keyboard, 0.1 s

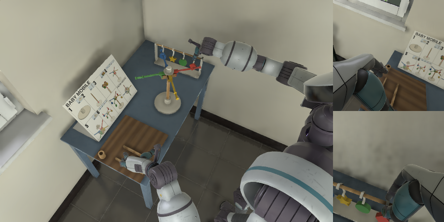R 203 1078 1131, -30 94 14, 43 0 90, 7, tips 21 36 153, 24 74 155, 9 54 84. L -106 1030 435, 5 72 69, 97 -19 12, 119, tips 21 14 152, 30 -130 154, 6 -130 154. Base. Camera 1251, 1 84 55, 100 -2 0

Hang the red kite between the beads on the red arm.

R> d3 r6 w6 x7
